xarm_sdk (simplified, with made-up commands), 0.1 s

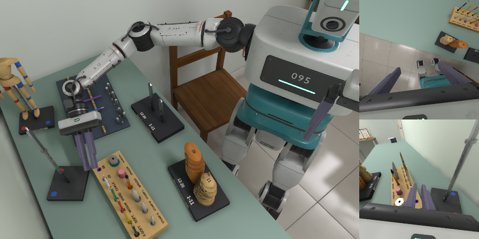R 557 -464 101, 58 65 -49, 64 -74 -21, 16. L 349 128 417, 0 0 -100, 0 -100 0, 128. Base. Camera 761 -12 884, -52 -31 -80, -51 86 0
right.set_servo_cartesian([556.9, -463.9, 100.7, -156.9, -58.0, 21.3])
right.set_gripper_position(105)
left.set_servo_cartesian([349.3, 128.4, 417.5, 180.0, 0.1, 0.0])
left.set_gripper_position(850)
base.move(0.0, 0.0, 0.0)

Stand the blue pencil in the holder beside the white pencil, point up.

right.set_servo_cartesian([551.1, -486.4, 92.9, -156.9, -50.3, 16.8])
